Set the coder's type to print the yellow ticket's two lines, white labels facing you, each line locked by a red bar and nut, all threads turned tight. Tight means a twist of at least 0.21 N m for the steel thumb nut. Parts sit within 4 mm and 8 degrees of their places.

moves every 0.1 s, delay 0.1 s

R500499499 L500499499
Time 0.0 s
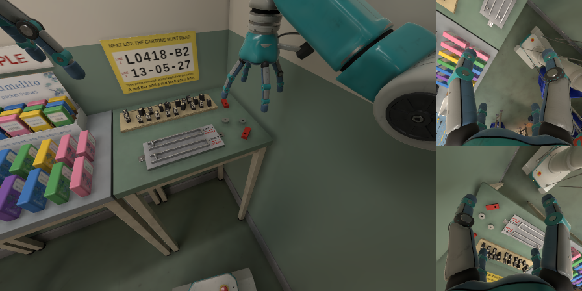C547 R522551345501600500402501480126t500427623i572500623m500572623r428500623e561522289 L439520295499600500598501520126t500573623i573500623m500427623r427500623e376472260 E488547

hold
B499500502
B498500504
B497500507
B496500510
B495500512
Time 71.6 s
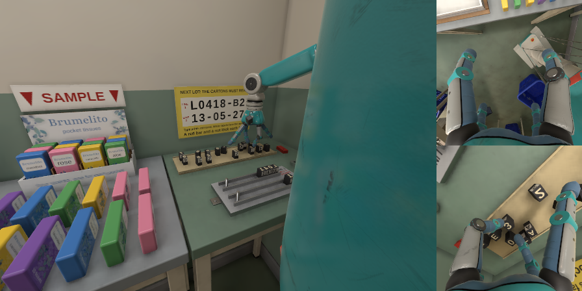C522 R534562404500600500458500591028t500479623i594500610m500521623r404500609e581483355 L413490229500600500551501586126t500573623i573500623m500427623r427500623e396463164 E440522

R503508499
R501510499
R500509500
R501506500
hold
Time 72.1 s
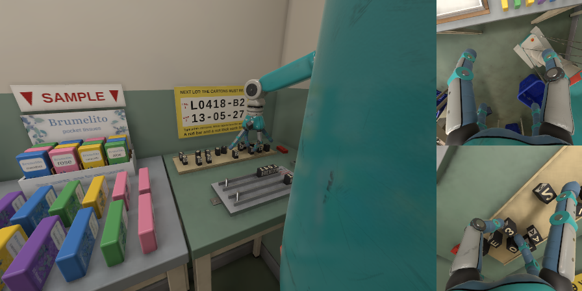C522 R535567404500600500459500591028t500479623i594500610m500521623r404500609e581486355 L413490229500600500551501586126t500573623i573500623m500427623r427500623e396463164 E440522

hold
R500499500
hold
Rt500503500i502500498m500496500
Rt500504500
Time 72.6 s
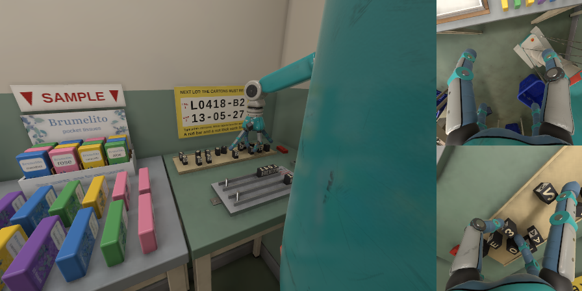C522 R535568404500600500459500591027t500480623i594500610m500520623r404500609e581486355 L413490229500600500551501586126t500573623i573500623m500427623r427500623e396463164 E440522

Rm500496500
Rt500506498i502500498m500491496
Rt500501500m500498500
Rt500506497i502500498m500491496r501500501
Rt500512494i499500500m500483491r503500503
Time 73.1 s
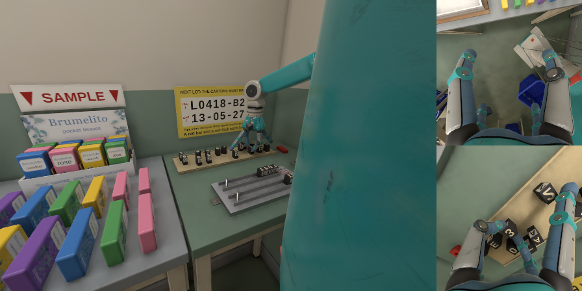C522 R535567404500600500459500591019t500484623i593500611m500516623r404500609e581486355 L413490229500600500551501586126t500573623i573500623m500427623r427500623e396463164 E440522

Rt500515492i497500503m500478487r506500505
R500497499t500513493i496500503m500481489r506500505
R500492499i496500503r506500504
R501485500t500512494i496500503m500483491r505500504
R501480500i496500503r506500504
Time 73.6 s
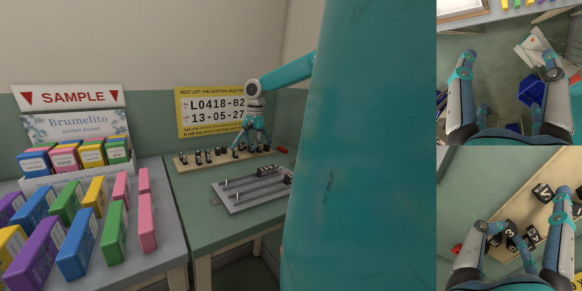C522 R535564404500600500459500591017t500485622i587500616m500515622r412500615e581484355 L413490229500600500551501586126t500573623i573500623m500427623r427500623e396463164 E440522

R501479498t500511494i498500502m500484491r506500504
R502485493r504500502
R504490486t500511495m500485492r503500502
R507495472r503500502
R509497459t500510495r503500502
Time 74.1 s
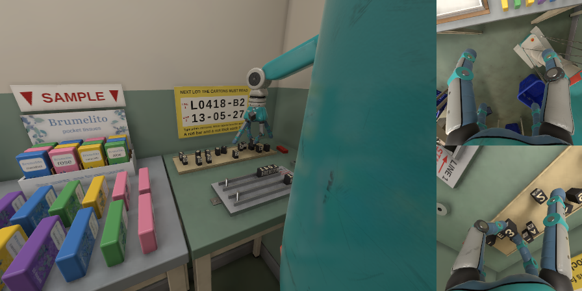C522 R536558397500600500459500591017t500485622i583500619m500515622r418500619e583471353 L413490229500600499551501586126t500573623i573500623m500427623r427500623e396463164 E440522

R510499448500500500500i501500499m500486493r501500501e480433489
R511499441t500509496m500487494e471435487
R514498437m500488494r499500499
R515499435t500508496r497500498
R514500442500500500500t500507496m500489495
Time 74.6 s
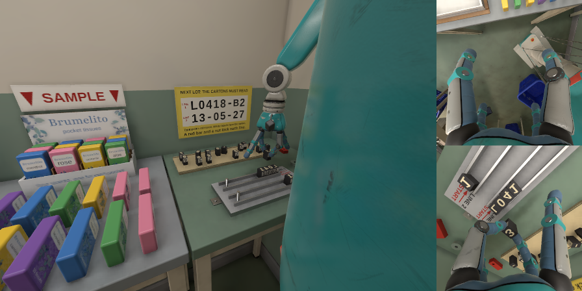C522 R543558365500600501459499591017t500485623i581500620m500515622r420500620e570440345 L413491229500600500551501586126t500573623i573500623m500427623r427500623e396463164 E440522

R511499451m500491496e473480492
R507499463499500500500t500506497e487490495
R504499476t500507496m500490495e503498497
R502500488t500508496m500489494e508502500
R501500495m500488494
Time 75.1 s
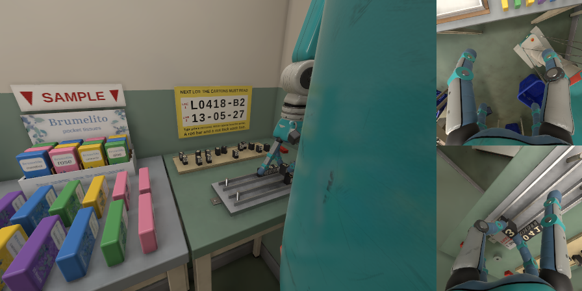C522 R546558348500600500459500591017t500485622i580500620m500515622r418500619e564434343 L413490229499600500551501586126t500573623i573500623m500427623r427500623e396463164 E440522

Rt500509496m500487494
Rt500511495m500485493
hold
Rt500510495m500486493
Rt500508496m500487494
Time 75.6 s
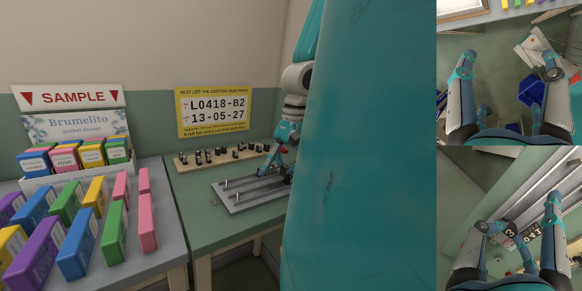C522 R546558348500600500459500591017t500485622i580500620m500515623r418500619e564435343 L413490229499600500551501586126t500573623i573500623m500427623r427500623e396463164 E440522

Rt500507497m500489495
Rt500506497m500490495
Rm500491496
Rt500505497m500492496
Rt500505498m500493497
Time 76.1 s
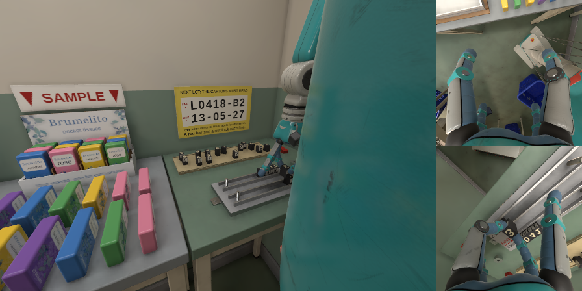C522 R546558348500600500459500591018t500484622i580500620m500515623r417500619e564435343 L413490229500600500551501586126t500573623i573500623m500427623r427500623e396463164 E440522

R501499500i505500497r497500498
R502501500t500507497m500491496
R502505500500501500500t500506497
R501510500m500492496r498500499
R501513500m500492497
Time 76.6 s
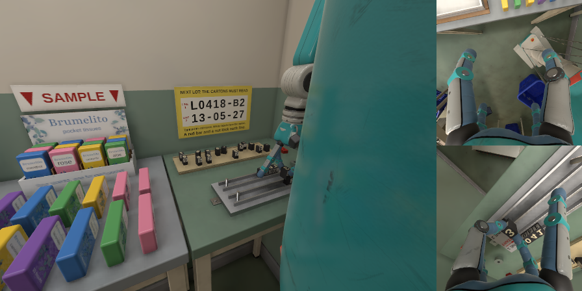C522 R546561348500600500460500592018t500484623i585500618m500515623r416500618e567438345 L413490229500600500551501586126t500573623i573500623m500427623r427500623e396463164 E440522

R501513500
R501510500r499500499
R502506501t500505498
R502503501i501500499m500492496
R501501500t500504498m500493497r501500500
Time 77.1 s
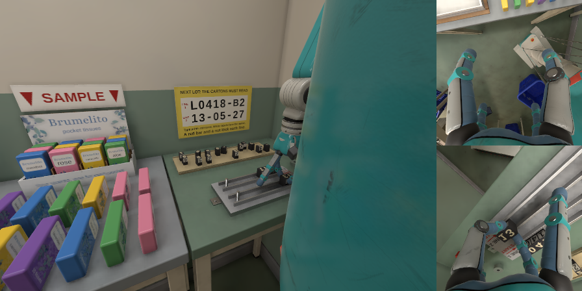C522 R547566348500600500460500592018t500484623i585500617m500516623r415500617e572445347 L413490229500600500551501586126t500573623i573500623m500427623r427500623e396463164 E440522

R501500500i502500498m500494497
Ri504500497r502500501
hold
Rt500505498m500493497r502500501
Rt500506498m500492497r503500501
Rt500503499i501500499m500496499r501500500
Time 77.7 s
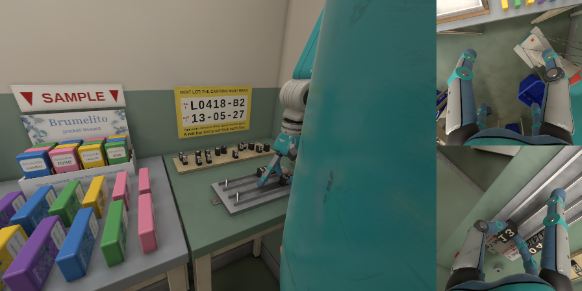C522 R547567348500600500460500592018t500484623i584500618m500516623r419500619e572445347 L413490229500600500551501586126t500573623i573500623m500427623r427500623e396463164 E440522

Rt500499500i499500500m500501500r498500499
Rt500498500m500502500
Rt500497500i502500499m500503500
Rt500497500m500503500
Ri505500497m500503500r499500499
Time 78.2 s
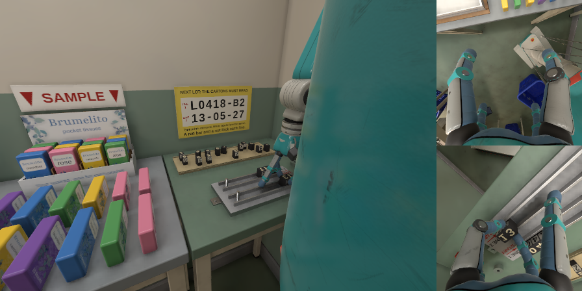C522 R547567348500600500460500592024t500481623i582500620m500519623r416500618e572445347 L413490229500600500551501586126t500573623i573500623m500427623r427500623e396463164 E440522

Ri509500494r493500496
Rt500499500i508500494r491500494
R500494499t500499500i505500496m500501500r491500493
R500488499i507500494
R501487504i507500494
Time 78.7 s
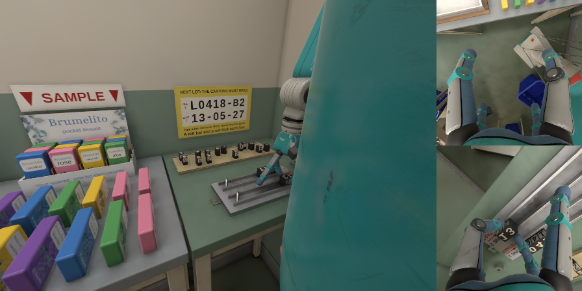C522 R547564348500600500460500592028t500479623i588500615m500521623r409500613e570442346 L413490229499600500551501586126t500573623i573500623m500427623r427500623e396463164 E440522

R501491509i508500494
R502495521i505500496
R503498534i505500495
R503499545i502500498
R503499553i502500498
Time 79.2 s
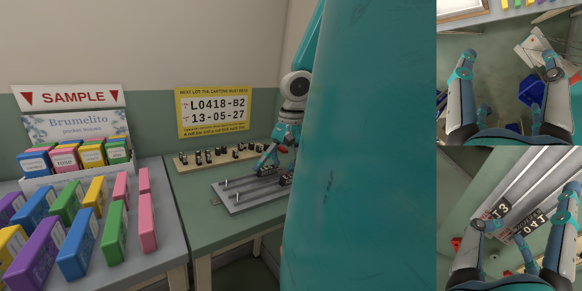C522 R548562363500600500460500592028t500479623i594500610m500521623r409500613e570442346 L413491229500600500551501586126t500573623i573500623m500427623r427500623e396463164 E440522

R504499557i502500498
R504499558
R504498559i503500497
R504498559
R504499553501501500500
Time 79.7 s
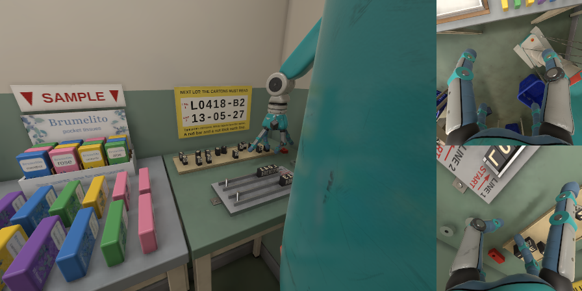C522 R550562394500600500460500592028t500479623i594500611m500521623r409500613e581460351 L413490229500600500551501586126t500573623i573500623m500427623r427500623e396463164 E440522

R504499546
R503498533
R502499520
R501499511
hold
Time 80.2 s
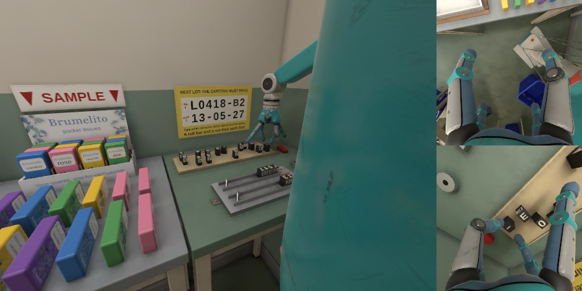C522 R551562410500600500461500592028t500479623i594500611m500521623r409500613e582474354 L413490229500600500551501586126t500573623i573500623m500427623r427500623e396463164 E440522

R501498500500500500500
hold
hold
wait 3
R502502499
R503505499
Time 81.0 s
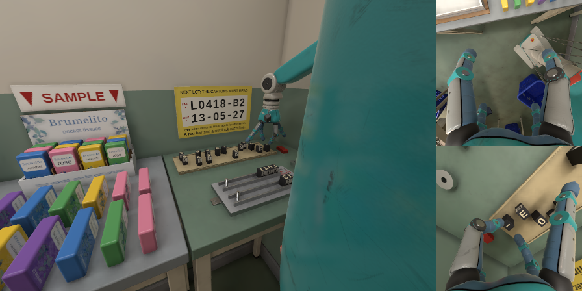C522 R551562411500600500461500592028t500479623i594500611m500521623r409500613e582476354 L413490229500600500551501586126t500573623i573500623m500427623r427500623e396463164 E440522

R503508500
R502510500
R500509499
R500506499
hold
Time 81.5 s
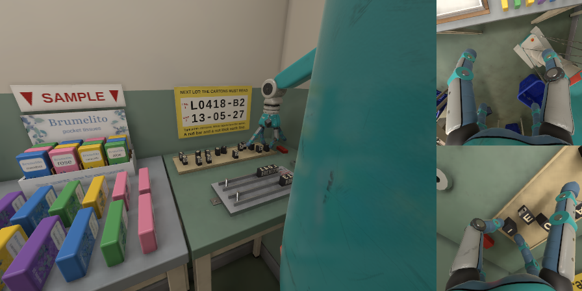C522 R552567410500600500461500592028t500479623i594500611m500521623r409500613e582479354 L413490229500600500551501586126t500573623i573500623m500427623r427500623e396463164 E440522

hold
hold
Rt500504500i502500498m500495500r495500495
hold
Rt500501500m500498500
Rt500507497i502500498m500489495r496500497
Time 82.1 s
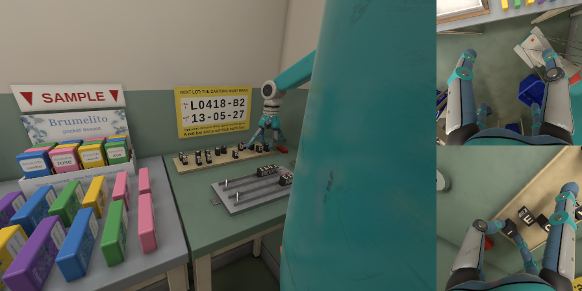C522 R552567410500600500461500592022t500482623i593500611m500517623r408500612e582480354 L413490229500600500551501586126t500573623i573500623m500427623r427500623e396463164 E440522

R500496500t500502500i503500497m500499500r496500496
R500489500t500505498i503500498m500493497r497500497
R501482500t500510495i500500499m500485492r501500501
R501479499t500513493i497500502m500479488r505500504
R500481497500498500500t500511494i495500504m500483490
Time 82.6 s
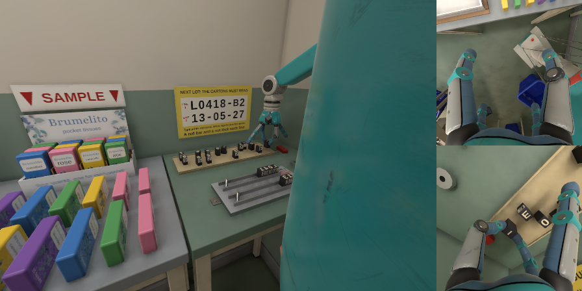C522 R552561410500600500461500592017t500484622i592500612m500515622r407500611e582474354 L413490229500600500551501586126t500573623i573500623m500427623r427500623e396463164 E440522

R499487494500493500500i495500504m500484491r505500504
R499493488500483500500i495500504m500485492r505500504
R498497481500472501500i494500504r506500504
R497498473500462501500i494500504
R495498467500454500500t500510495i494500503r504500502
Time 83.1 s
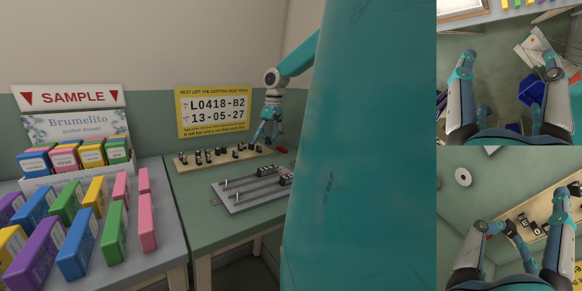C522 R551558402500600500427500569017t500484622i585500617m500514622r415500617e582463351 L413490229499600500551501586126t500573623i573500623m500427623r427500623e396463164 E440522

R495499463500449500500i495500503r505500503
R495499462500446500500i496500502r505500503
R495499462500446500500i496500502r505500503
R495499462500446500500
R496499462500446500500
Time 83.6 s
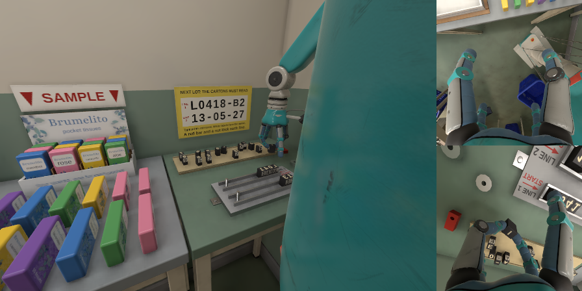C522 R548558382500600500403501477017t500484622i578500621m500514622r421500621e577448347 L413490229499600500551501586126t500573623i573500623m500427623r427500623e396463164 E440522

R495498462500447500500i497500501m500485493
R495499462500447500500
R495499463500447500500
R495499463500447500500
R495499462499446500500t500509496m500487493e493492497
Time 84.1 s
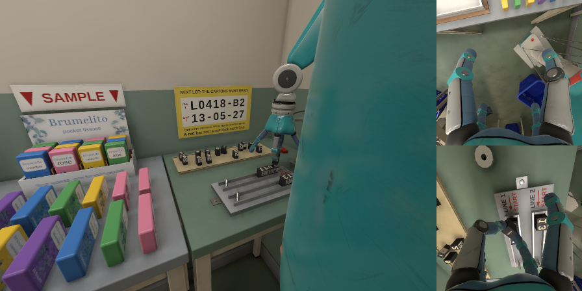C522 R545558361500600501468501405017t500484622i575500622m500515623r422500621e575441344 L413490229499600500551501586126t500573623i573500623m500427623r427500623e396463164 E440522

R496499465499450500500t500508496m500488494
R497499470500458500500t500507496m500489494
R497499477500468501500t500507497m500490495
R498499485500479501500
R499499492500489500500t500508496m500489494
